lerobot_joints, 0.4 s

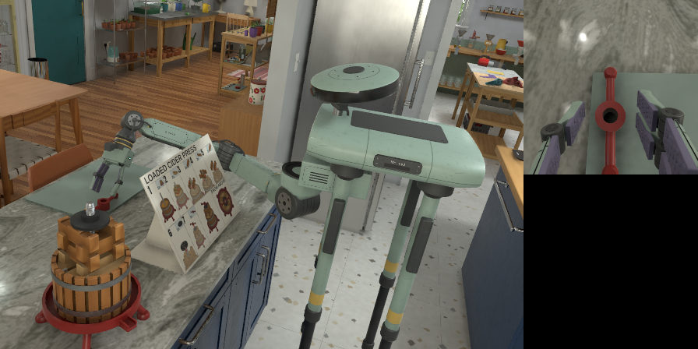R joints 40 90 -70 71 -67 85 -51, 853 85 80, 7 62 -78, 100 -10 1, 56. Torso joints 619. Base. Camera 136 1304 808, 15 -90 -41, -97 -22 13
{"j1.pos": 40.2, "j2.pos": 89.6, "j3.pos": -69.5, "j4.pos": 71.3, "j5.pos": -66.5, "j6.pos": 84.7, "j7.pos": -50.8, "grip.pos": 47, "t1.pos": 618.7, "forward.pos": 0.0, "left.pos": 0.0, "turn_left.pos": 0.0}

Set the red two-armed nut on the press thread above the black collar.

{"j1.pos": 40.3, "j2.pos": 88.8, "j3.pos": -70.2, "j4.pos": 71.4, "j5.pos": -66.9, "j6.pos": 84.4, "j7.pos": -51.2, "grip.pos": 47, "t1.pos": 618.7, "forward.pos": -0.1, "left.pos": 0.1, "turn_left.pos": 0.0}
